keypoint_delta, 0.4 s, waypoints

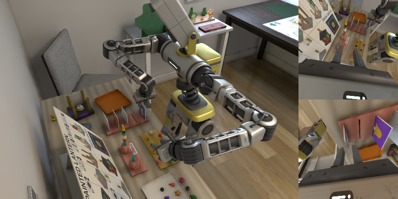R -52 898 1043, -17 93 34, -90 0 -44, 24. L 25 741 620, -48 58 66, 81 0 59, 32. Base. Camera 1003, -1 64 77, 100 1 0

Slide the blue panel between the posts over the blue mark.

R500511500500501500500501500 L499500500501500501501500501 B499500500
